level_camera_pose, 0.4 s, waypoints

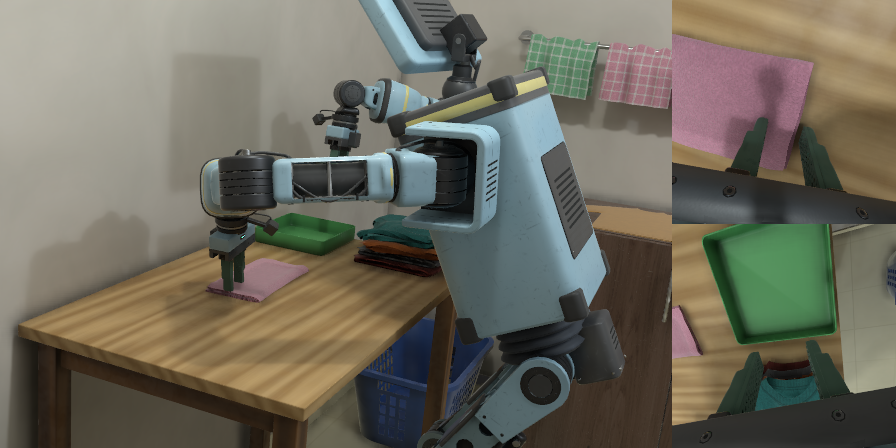R 40 478 2274, -8 98 -16, 40 17 90, 46. L -165 627 1810, 6 99 14, -40 15 -91, 34. Base. Camera 1461, 2 26 97, 100 -8 0
R510620819492598484540517590046 L459657702506599514460515409034 B500500500

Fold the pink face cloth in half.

L459661703
